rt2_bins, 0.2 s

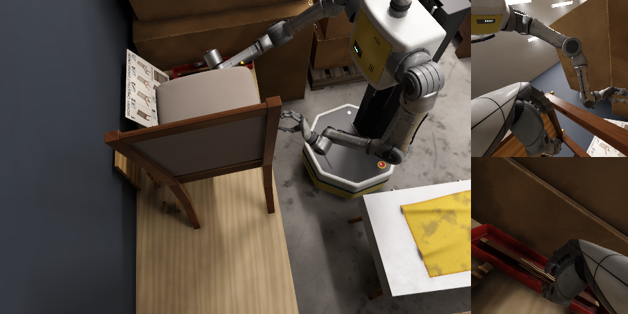R 652 -552 88, 7 -6 -100, -24 -97 5, 21, tips 16 36 131, 24 71 134, 6 74 133, -11 43 69. L 447 -49 141, 87 -49 3, 25 39 -89, 58, tips 13 -14 134, 24 -88 135, 7 -88 135, -11 -89 131. Base. Camera 826 748 1598, -6 -44 -90, -93 34 -10

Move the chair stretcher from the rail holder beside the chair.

0 138 163 127 151 126 129 146 128 131 128 128 128 128 128 126 129 128 128 128 128 128 128 128 128 128 113 128 128 128 128 128 128 128 128 128 128 128 128 128 128 128
